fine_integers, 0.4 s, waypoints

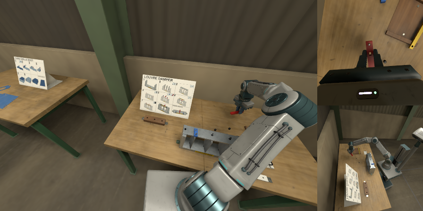R 559 -416 109, 0 -22 -98, -97 -23 5, 17. Base. Camera 6 153 680, 72 3 -69, 4 -100 0
55945,-41611,10948,23294,-18265,2052,1749,0,0,0

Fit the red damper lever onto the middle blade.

50386,-33473,15017,17736,-23355,1246,0,0,-2,-1
